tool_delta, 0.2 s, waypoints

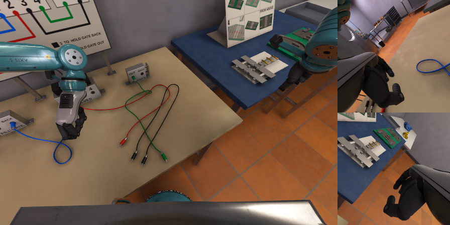R 375 314 309, 0 100 0, 86 0 52, 10, tips 17 29 106, 18 65 107, 6 44 74. L -292 407 201, -4 99 -15, -3 15 99, 11, tips 17 -28 106, 18 -65 108, 6 -43 74. Base. Head -1 56. Camera 493, 0 83 56, 100 0 0

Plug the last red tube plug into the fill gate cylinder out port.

R500500500500500500501t501500500i500500500m500500499 L429475515491490450501t500501501i500499500m500500500 B500499500 E501499
